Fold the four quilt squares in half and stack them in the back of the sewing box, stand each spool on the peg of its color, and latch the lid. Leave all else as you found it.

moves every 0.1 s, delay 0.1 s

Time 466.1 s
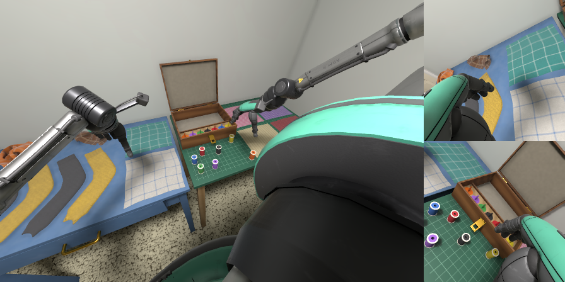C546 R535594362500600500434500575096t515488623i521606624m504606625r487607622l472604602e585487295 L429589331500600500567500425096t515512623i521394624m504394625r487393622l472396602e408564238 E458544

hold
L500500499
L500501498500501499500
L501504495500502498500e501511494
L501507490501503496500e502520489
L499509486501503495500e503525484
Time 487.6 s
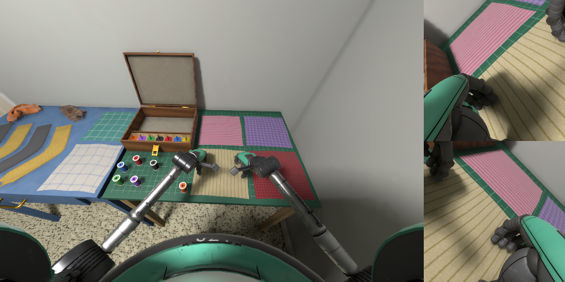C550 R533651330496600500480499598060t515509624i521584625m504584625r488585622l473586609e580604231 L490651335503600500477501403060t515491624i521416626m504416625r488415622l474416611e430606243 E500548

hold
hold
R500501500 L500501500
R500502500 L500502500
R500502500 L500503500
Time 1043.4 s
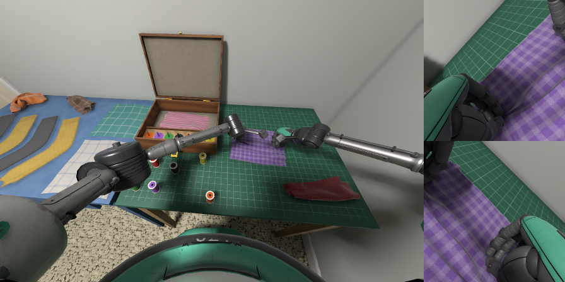C553 R576636345498600500492500600000t516541622i521555624m504557624r487554622l473556609e620552256 L533636353502600500465500406000t516458622i521444624m504444624r488447622l472445610e449576289 E500548

Rt499496502l500498500
Ri500501501
Rt500497501m500501501
hold
R500502499t500495501i500503501m500503501r500502500l499502501
R500501499t499486502i500514502m500512502r500509501l498512502
R500499499t499476501i500520501m500518501r500521501l499523501 L500500500
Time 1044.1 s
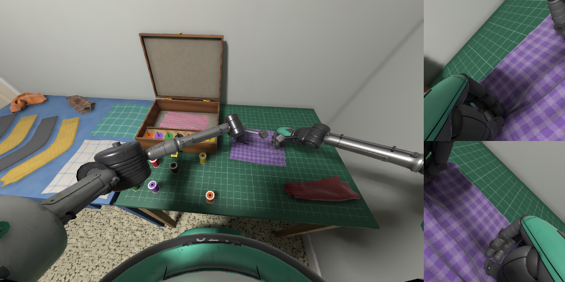C553 R575636345498600500492500600005t516537623i521556625m504558624r487554622l472556610e620552256 L533636353502600500465500406000t516458622i521444624m504444624r488447622l472445610e449576289 E500548

R501497500t500475501i500522501m500522501r500524500l501525499 L500498500
R501495501t500479499i500522499m500519500 L500497500
R500493501t500491499i500512499r500510499l501510498 L500496501
R499493501t500498500i500504500m500503500r500506499 L500495500
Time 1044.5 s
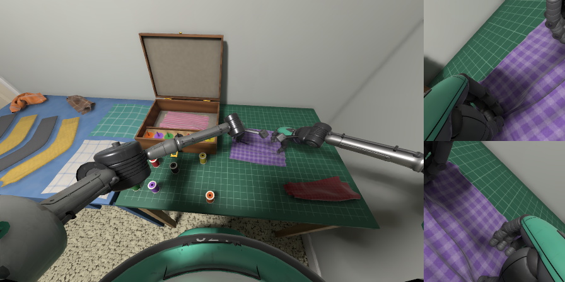C553 R576635345498600499492500600052t515512625i521579626m504581626r487578622l472581610e621551255 L533635353501600499465500406000t516458622i521444624m504444625r488447622l472445610e448576288 E500548

R499494501 L500495500
R500496500i500499500 L499495500
R500497500 L499495500
L500495500
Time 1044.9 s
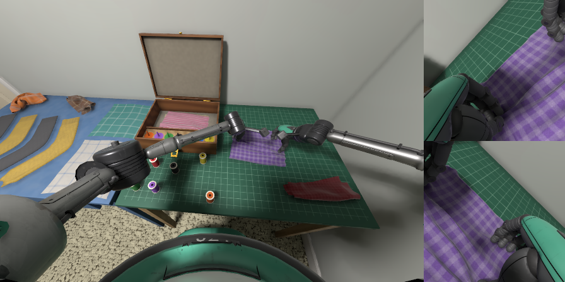C553 R576633345498600499492500600058t515510625i521583626m504584626r487584622l472586609e621550255 L533633353502600500465500406000t516458622i521444624m504444625r488447622l472445610e448576289 E500548

R499498501 L500495500
R499498501 L500494500
R499498501 L499494500
R499498500 L500494499
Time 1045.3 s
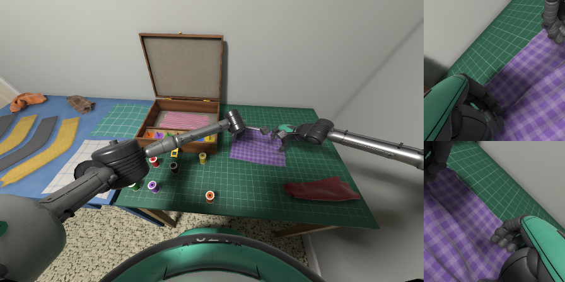C553 R575632345498600499492500600058t515510625i521583625m504584626r487584622l472586609e621550255 L533631353502600500465500406000t516458622i521444624m504444625r488447622l472445610e447575289 E500548

R499498500 L500494499
R500498500 L500494500
R500498500 L500493501
L500493500
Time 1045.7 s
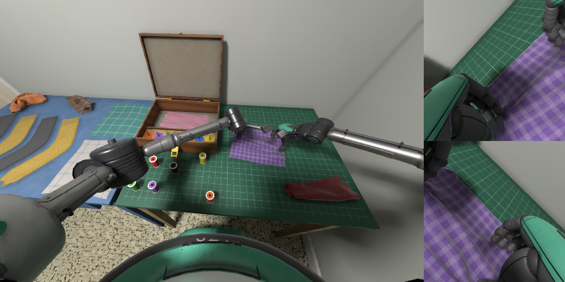C553 R575631345498600499492500600058t515510625i521583625m504584626r487584622l472586609e621550255 L533628353502600499465500406000t516458622i521444624m504444625r488447622l472445610e447575290 E500548

R499499501 L499493500
L499492500
R499499500 L500492500
R499499500 L500493500
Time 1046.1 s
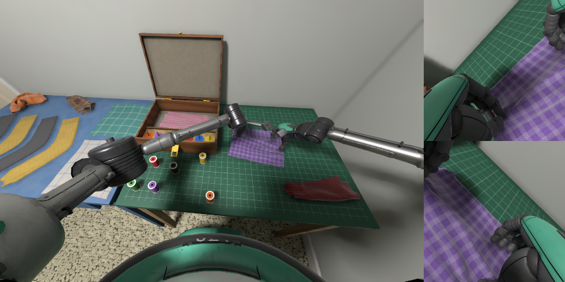C553 R575631346498600499492500600058t515510625i521583625m504584626r487584622l472586609e621550255 L532625353502600500465500406000t516458622i521444624m504444625r488447622l472445610e446574290 E500548

R499499500 L500494500
L499495499
R499500500 L499496499
L500497500
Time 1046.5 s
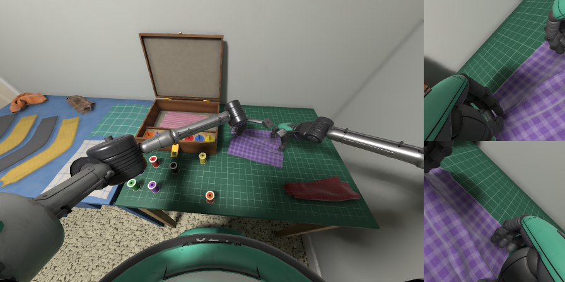C553 R575631346498600499492500600058t515510625i521583625m504584626r487584622l472586609e621550256 L532623353501600500465500406000t515458622i521444624m504444625r488447622l472445610e446573291 E500548

hold
hold
hold
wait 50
R498499499t500504500i500496500m500496500r500496500l500494500 L500500500
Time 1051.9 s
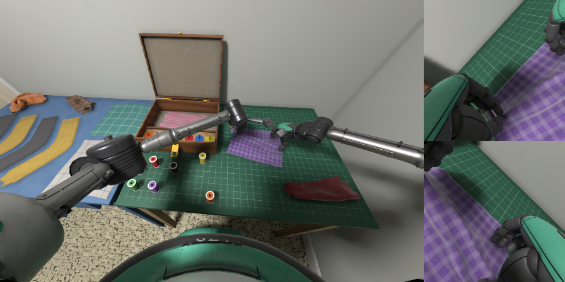C553 R574631346498600499492500600058t515510625i521583625m504584626r487584622l472586609e621550256 L532622353501600499465500406000t515458622i521444624m504444625r488447622l472445610e446573291 E500548

R497499499501501500500t500509500i500490500m500490500r500490500l500493500 L500501500
R496500498501502499500t500502500i500499500m500499500r500494500 L500501499501501500500
R495500497501503499500t500507499i500497500m500498499r500495500l500496500 L500502499
R495500497501503500500t500503500i500496500m500495500r500497500l500495500 L499502500500501499500
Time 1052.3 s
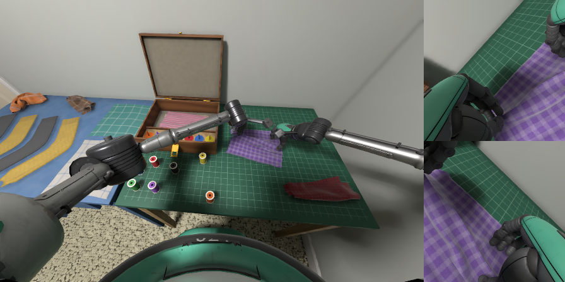C553 R573631345498600501495499600048t515516624i521579625m504579625r487576622l472579609e621551256 L532623353502600500464501407000t515458622i521444624m504444625r488447622l472445610e446573291 E500548

R496500497500503500500t500504500i500495500m500495500 L499502500
R497501498t500503500i500496500m500495500 L499502500500501500500
R498503498t500504500m500500499 L500502500
R499504498t500501500m500499500 L500502500
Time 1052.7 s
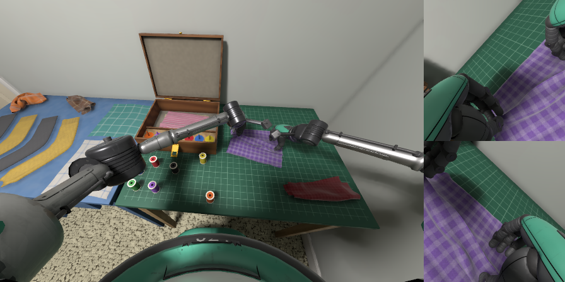C553 R572631344498600501498499600038t515520624i521573625m504573625r487573622l472575609e621551256 L532624353502600500463501407000t515458622i521444624m504444625r488447622l472445610e445574290 E500548

R500505498t500502500i500498500m500499500 L500502499500501500500
R500506499t500499500i500499500 L500502499
R499506499
R499505499t500499500i500501500 L500501500
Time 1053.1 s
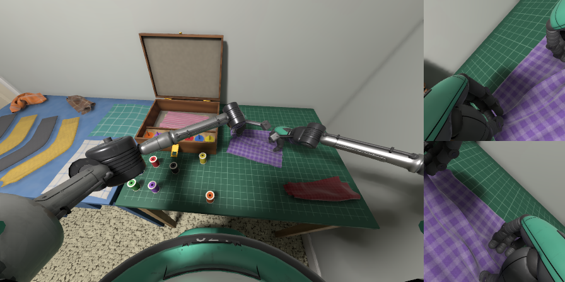C553 R571634344498600501498499600035t515521624i521572625m504572625r487573622l472575609e620552256 L532625353502600500462501407000t515458622i521444624m504444625r488447622l472445610e445574290 E500548

R500504499
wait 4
R500500500
hold
R500501500
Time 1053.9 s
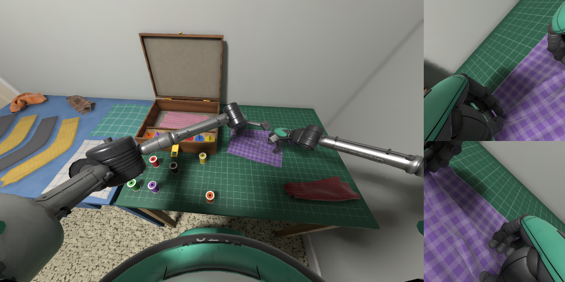C553 R571635343498600501498499600036t515521624i521573625m504572625r487573622l472575609e620553256 L532625353502600500462501407000t515458622i521444624m504444625r488447622l472445610e445574290 E500548

hold
R500501500
R500502500
hold
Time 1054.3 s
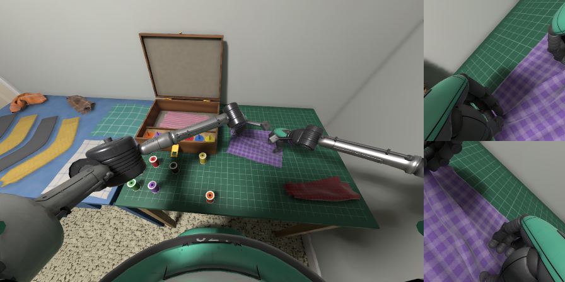C553 R571636344498600501497499600036t515521624i521573625m504572625r487573622l472575609e620553256 L532625353502600500462501407000t515458622i521444624m504444625r488447622l472445610e445574290 E500548

R500501499
Rt500501500
hold
R500501500
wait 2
Rt500503500i500497500m500497500r500497500l500496500
Rt500505500i500495500m500495500r500495500l500494500
R500501501i500495500r500495500
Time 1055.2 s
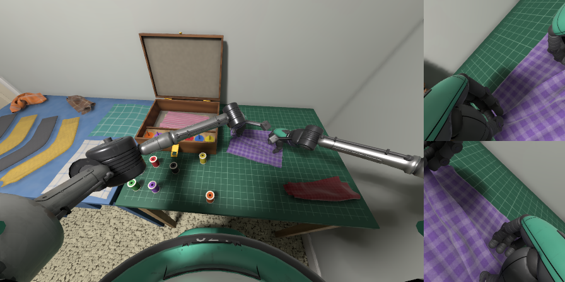C553 R571636344498600501498499600035t515521624i521572625m504572625r487573622l472574609e620553256 L532625353502600500462501407000t515458622i521444624m504444625r488447622l472445610e445574290 E500548

R500501502t500505500i500495500m500495500r500495500l501495500
Rt500506500i500495500m500495500r500495500l501495500 L500500500500501500500
R500501502t500501500i500495500m500495500r500495500l500495500
Ri500495500m500495500r500495500l500496500 L500500501500500500500
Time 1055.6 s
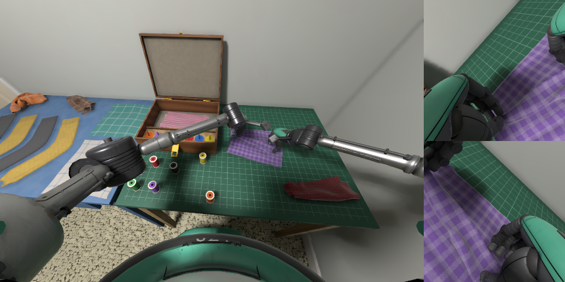C553 R571636344498600501498499600027t514523625i521565625m504565625r487566622l473566609e620553257 L532625353502600500462501408000t515458622i521444624m504444625r488447622l472445610e445574290 E500548

R501501503501500500500i500495500m500495500r500495500l500496500
Ri500495500m500495500r500495500l500496500
R500500502i500494500m500495500r500495500l500496500
Ri500494500m500495500r500495500l500496500
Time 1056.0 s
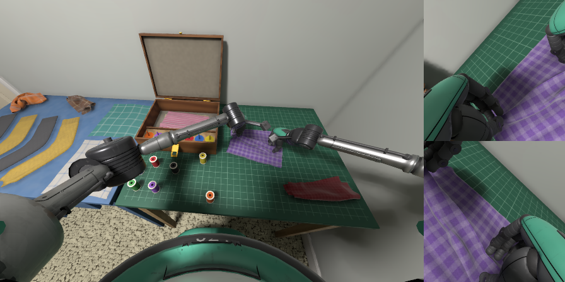C553 R571636344498600501498499600023t514520625i521558626m504558625r487559622l472560609e619553257 L532625353502600500462501408000t515458622i521444624m504444625r488447622l472445610e445574290 E500548

R500500502i500494500m500495500r500495500l500496500
Ri500494500m500495500r500495500l500496500
R500501502i500494499m500495500r500494500l500496500
Ri500494499m500495500r500494500l500496500
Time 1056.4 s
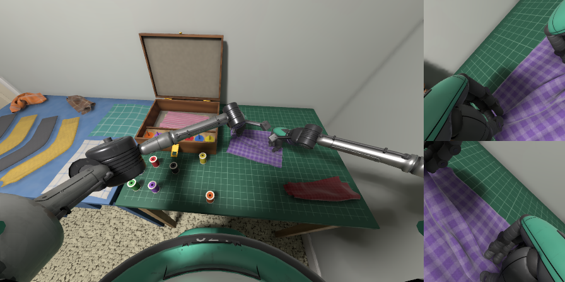C553 R571636345498600501498499600015t515522625i521552626m504553626r487553622l472556609e619554257 L532625353502600500462501408000t515458622i521444624m504444625r488447622l472445610e445574290 E500548

Rt501508499i500498499m500499499r500495500l500494500
R500501501t501514498i500497499m500499499
Rt501518497i500496499m500498499
Rt501515497
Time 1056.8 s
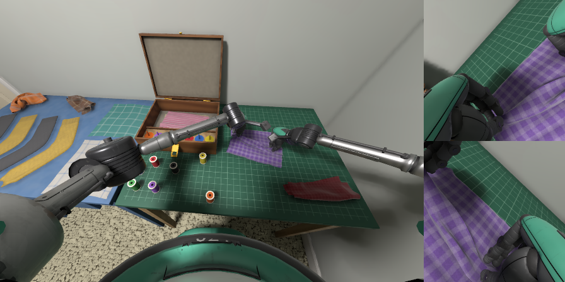C553 R571636345498600501498499600006t515526625i521545624m504549625r487547622l472550609e619554257 L532625353502600500462501408000t515458622i521444624m504444625r488447622l472445610e445574290 E500548

Ri499496498m500497499
Rt501510497m500497499
Rt501509498
hold
hold
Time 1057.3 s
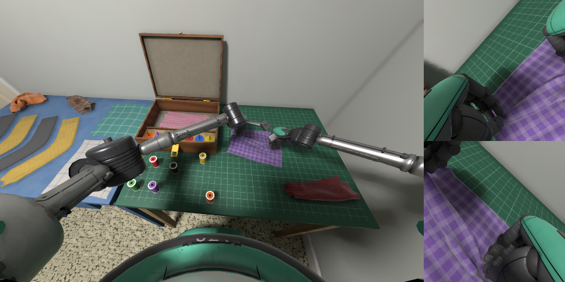C553 R571636345498600501498499600000t515534624i521547625m504547625r487547622l472549609e619554257 L532625353502600500462501408000t515458622i521444624m504444625r488447622l472445610e445574290 E500548

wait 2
R501498500
R501496500
R500495501500499500500
R500494500 L500499499
R500492500499499500500
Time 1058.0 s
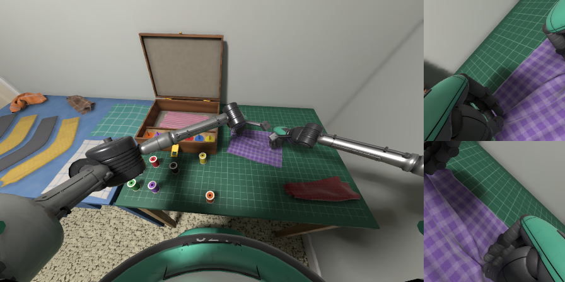C553 R571634346498600501497499600000t515534624i521548625m504547625r487547622l472549609e619553257 L532625353502600500462501408000t515458622i521444624m504444625r488447622l472445610e445574290 E500548

R499492500
R499492500500499501500 L501499500
R500493500500499501500
R500492500500499500500
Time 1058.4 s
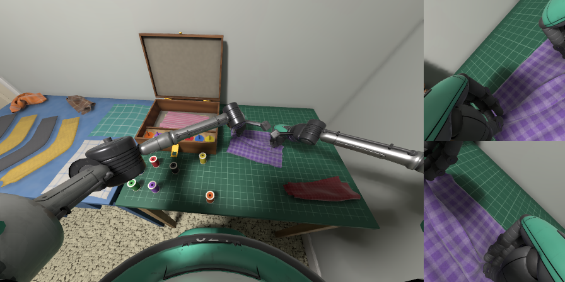C553 R571631345498600500496499600000t515534624i521548625m504547625r487547622l472549609e620552257 L533625353502600500462501408000t515458622i521444624m504444625r488447622l472445610e445574290 E500548

R500492500500499500500 L500499500
R500493500500499500500 L500498500
R500493500 L500497500501500500500
R500493500501500500500 L500497500
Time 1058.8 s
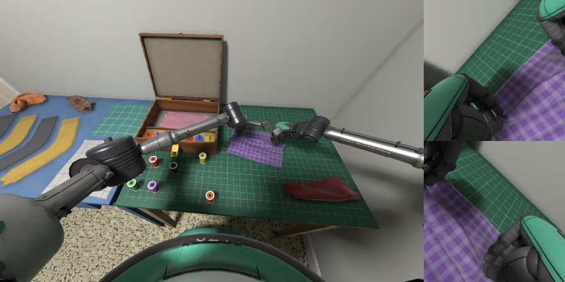C553 R571628346498600501494499600000t515534624i521548625m504547625r487547622l472549609e621551256 L533624353502600500462501408000t515458622i521444624m504444625r488447622l472445610e445574290 E500548

R500493500 L500497500501500500500
R500493500501499500500 L500496500501500500500
R499492500 L500496500501500500500
R499492500501500500500 L500495501501500500500
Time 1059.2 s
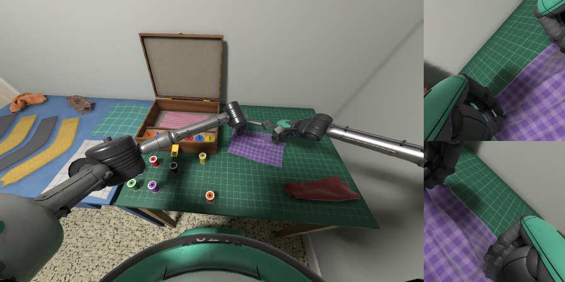C553 R571625346498600502493498600000t515534624i521548625m504547625r487547622l472549609e621549255 L533623353502600502462502408000t515458622i521444624m504444625r488447622l472445610e445574291 E500548

R500492501501500500500 L500495501501500500500
R500492501501499500500 L500494501501500500500
R500492500501499500500 L500494501501500500500e498495503
R499493500501500500500 L499494501501500500500
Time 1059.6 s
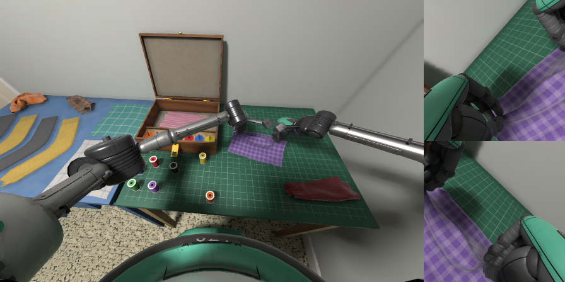C553 R571622346498600503493496600000t515534624i521548625m504547625r487547622l472549609e622548254 L533620353502600503462504408000t515458622i521444624m504444625r488447622l472445610e445572291 E500548

R499494500501500500500 L499494500501500500500
R499494500 L500494500501500500500
R500495500501500500500 L500495501
R500497500 L500497501
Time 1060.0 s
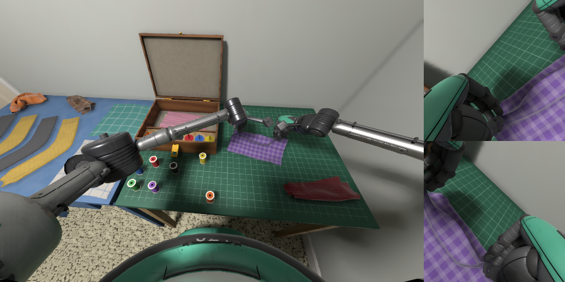C553 R571619346498600505493495600000t515534624i521548625m504547625r487547622l472549609e622548254 L533618354502600505462505408000t515458622i521444624m504444625r488447622l472445610e444572292 E500548

hold
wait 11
L500499500
R500498500 L500498500501500500500
R500497501 L500497500
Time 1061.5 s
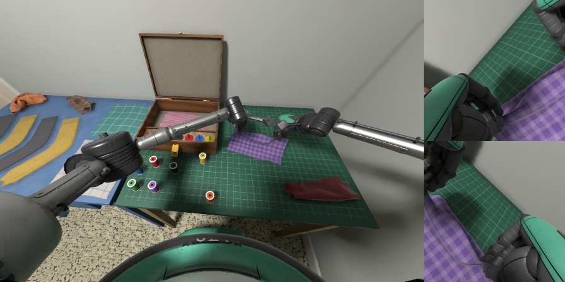C553 R571619346498600505493495600000t515534624i521548625m504546625r487547622l472549609e622548253 L533618354502600505462505408000t515458622i521444624m504444625r488447622l472445610e444571292 E500548

R500495501501499499500 L500495500
R501494501 L500493500501499500500
R501492501501500500500 L499492500
R501491501502500500500 L499492500501500500500
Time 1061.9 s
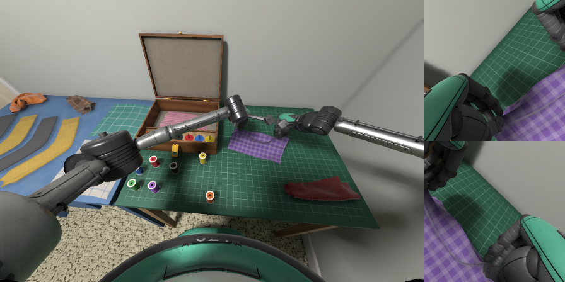C553 R571616347499600506492494599000t515534624i521548625m504546625r487547622l472549609e623547253 L533615354502600507462507408000t515458622i521444624m504444625r488447622l472445610e444571292 E500548

R500491501 L500492501502500500500
R500491501501499500500 L499491501502499500500
R501491501501499500500 L499491501
R501491501502499500500 L500491501501500500500
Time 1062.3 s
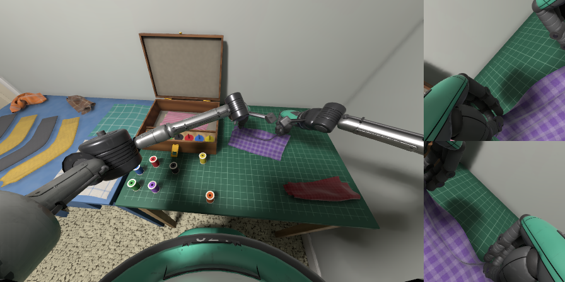C553 R571613347498600508491492599000t515534624i521548625m504546625r487547622l472549609e623546252 L532612355502600509463509408000t515458622i521444624m504444625r488447622l472445610e443570293 E500548

R501491501 L500491500502500500500
R501491501501500499500 L499491500502499500500
R500491502502500499500 L499491501
R500491502502499500500 L500491501501499500500
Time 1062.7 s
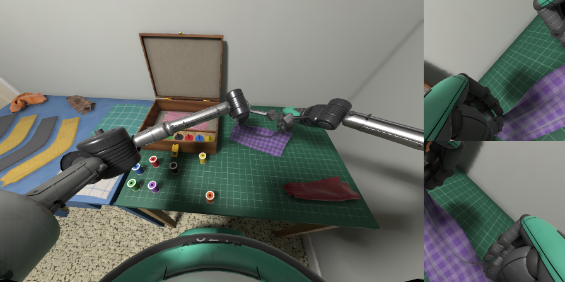C553 R572609348499599511490489599000t515534624i521548625m504546625r487547622l472549609e623545251 L532608355502599511464511407000t515458622i521444624m504444625r488447622l472445610e443569293 E500548

R501491501 L500492500
R501491501501499500500 L500492500502500500500
R500492501 L499492500
R500493501501500500500 L499493500501499500500
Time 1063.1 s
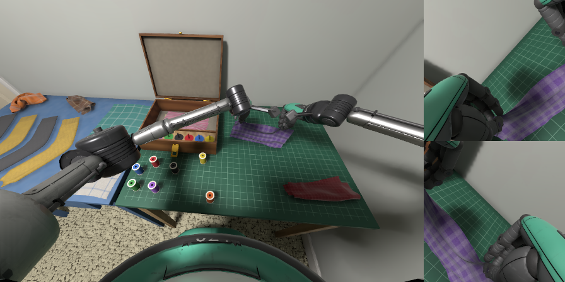C553 R572605349499599512489488599000t515534624i521548625m504546625r487547622l472549609e624544251 L532605355502599513464513407000t515458622i521444624m504444625r488447622l472445610e443569293 E500548

R500495501501500500500 L500495500
R500497500 L501496500
R501498500
hold
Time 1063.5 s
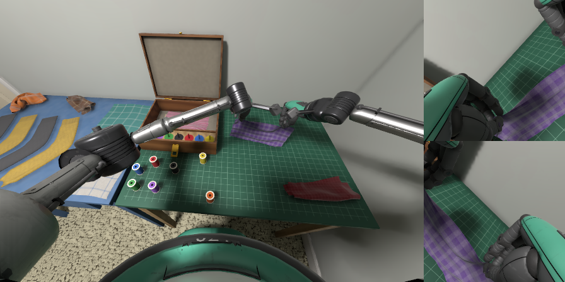C553 R572603349499599513489486598000t515534624i521548625m504546625r487547622l472549609e624543250 L532602355502599514465514407000t515458622i521444624m504444625r488447622l472445610e443568294 E500548

hold
hold
hold
hold
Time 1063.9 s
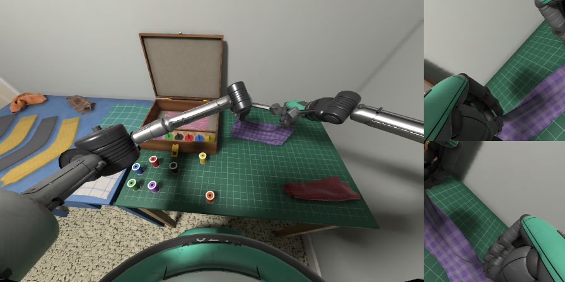C553 R572603349499599514489486598000t515534624i521548625m504546625r487547622l472549609e624543250 L532602355502599514465514407000t515458622i521444624m504444625r488447622l472445610e443568294 E500548

hold
hold
hold
hold
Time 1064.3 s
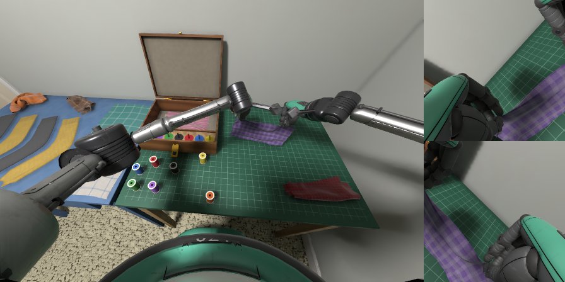C553 R572603349499599514489486598000t515534624i521548625m504546625r487547622l472549609e624543250 L532602355502599514465514407000t515458622i521444624m504444625r488447622l472445610e443568294 E500548

R499495500501500500500 L499495500501500499500
R499490501502500500500 L499490501502500499500
R498483501502499500500 L498483501502500500500
R497479502503499499500 L497478502503500500500e496490505
R496475502504500499500 L495474502503500500500
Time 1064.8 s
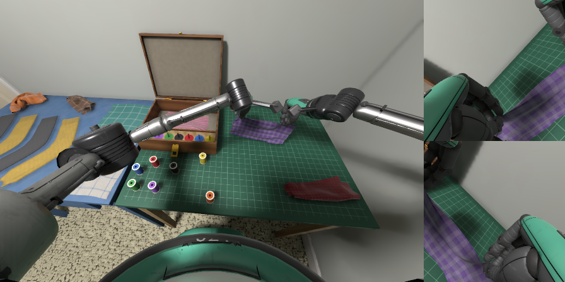C553 R572598350499599516488484598000t515534624i521548625m504546625r487547622l472549609e624542249 L531597356503599516465516408000t515458622i521444624m504444625r488447622l472445610e441566295 E500548

R494473503504500500500 L493473503503499500500
R493474503503499500500 L492474503504499499500
R492477503504499500500 L491477503504500499500
R491482504504499500500 L490482503504500500500
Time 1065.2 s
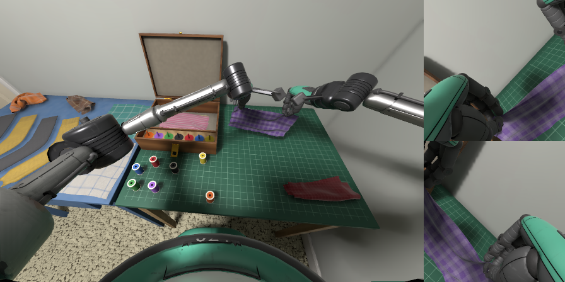C553 R569587351500598522487478597000t515534624i521548625m504546625r487547622l472549609e625541250 L529586357504597522466522409000t515458622i521444624m504444625r488447622l472445610e438562296 E500548

R490487504504499500500 L490487504504499500500
R489491505e498499507 L489491505
R488494505502500500500e497500509 L487494505501500500500
R485496505e495500513 L484496505501500500500
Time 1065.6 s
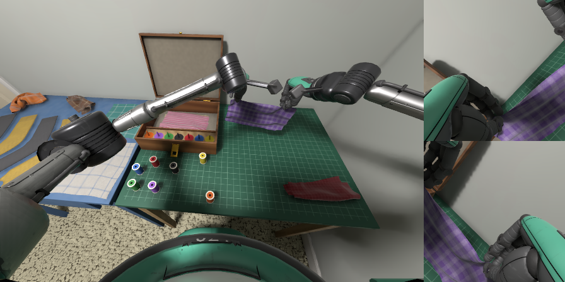C553 R565582354499596527486474595000t515534624i521548625m504546625r487547622l472549609e623541253 L524581360504596526467526409000t515458622i521444624m504444625r488447622l472445610e434561296 E500548

R482497505501500500500e494502515 L481497505502500500500
R480496505e493504516 L479497505
R478497505501500499500e492505517 L477497505501499500500
R476497506502499499500e490507518 L476496505
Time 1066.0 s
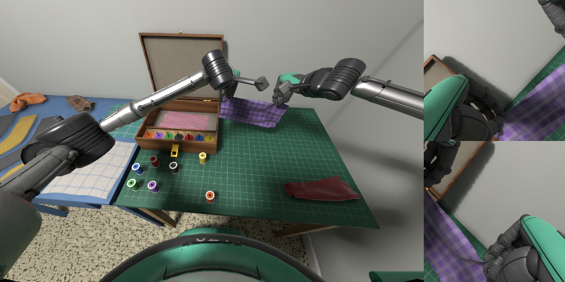C553 R556580356500596528486472595000t515534624i521548625m504546625r487547622l472549609e620542260 L516579362504596528467528410000t515458622i521444624m504444625r488447622l472445610e427561295 E500548

R474497506e489507519 L474497505501500499500
R473498506501500500500e487506521 L473498506
R473498506501500500500 L472499506501500500500
R472498506502500500500 L472498506
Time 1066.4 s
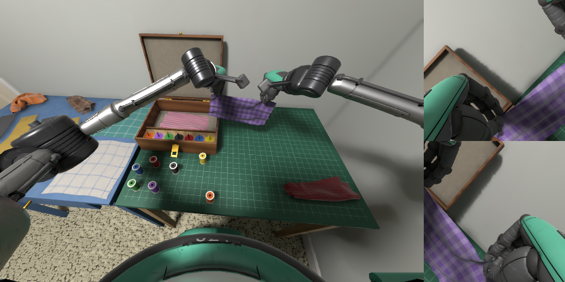C553 R545579359500595530486470594000t515534624i521548625m504546625r487547622l472549609e615545269 L504578365504595530467529410000t515458622i521444624m504444625r488447622l472445610e417561292 E500548

R472498506 L472498506501499500500e479496492
R473499506501499500500 L473498506501499500500
R473498507501499500500 L473498507501500500500
R474498508502500500500 L473499507501500500500
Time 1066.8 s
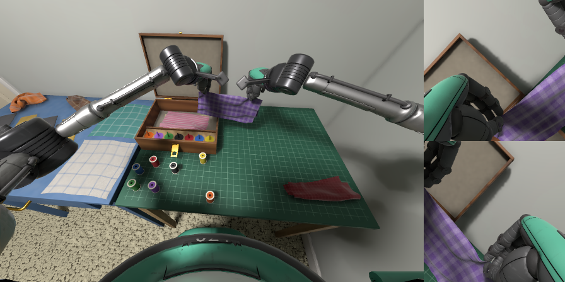C553 R533579362500595532485469594000t515534624i521548625m504546625r487547622l472549609e607547277 L492578367504595531468531410000t515458622i521444624m504444625r488447622l472445610e409560288 E500548

R474499507 L474499507501500500500
R476500507e482500516 L476500507501500500500
R476500507501499500500 L476500508501499500500
R475500507 L475500508
